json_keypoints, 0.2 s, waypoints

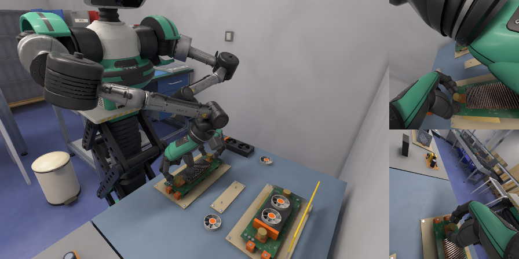R 407 -77 54, -1 0 -100, -67 -74 0, 25, tips 15 27 124, 24 67 125, 6 67 125, -10 40 66, -22 40 59. L 403 84 54, 1 0 -100, -91 -41 -1, 26, tips 14 -27 124, 24 -68 125, 6 -68 125, -10 -41 66, -21 -39 59. Base. Camera 753 -405 471, -57 67 -47, 76 66 1
{"right": {"points": [408.0, -76.9, 173.6, 422.6, -59.9, 53.5, 392.0, -93.5, 53.7], "thumb": [15.0, 26.8, 124.2], "index": [23.5, 66.9, 125.2], "middle": [6.5, 67.5, 125.1], "ring": [-9.8, 40.1, 65.9], "little": [-21.8, 39.5, 59.4]}, "left": {"points": [401.9, 84.4, 174.3, 381.8, 74.7, 54.2, 423.7, 93.7, 54.4], "thumb": [14.5, -26.7, 124.0], "index": [23.9, -67.8, 125.3], "middle": [6.2, -67.8, 125.1], "ring": [-9.7, -40.7, 65.6], "little": [-21.5, -38.9, 59.3]}, "base": [0.0, 0.0, 0.000]}

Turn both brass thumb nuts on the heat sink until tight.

{"right": {"points": [407.0, -75.4, 173.1, 421.9, -58.8, 53.1, 391.1, -92.3, 53.2], "thumb": [15.1, 27.2, 124.3], "index": [23.5, 66.7, 125.2], "ring": [-9.8, 40.1, 65.8], "little": [-21.3, 39.5, 58.7]}, "left": {"points": [402.0, 85.0, 173.4, 381.4, 76.1, 53.3, 423.2, 94.9, 53.5], "thumb": [14.7, -27.5, 124.0], "index": [23.7, -67.3, 125.1], "middle": [6.2, -67.1, 125.5], "ring": [-9.8, -40.6, 65.4], "little": [-21.1, -39.0, 59.2]}, "base": [0.4, 0.3, 0.000]}
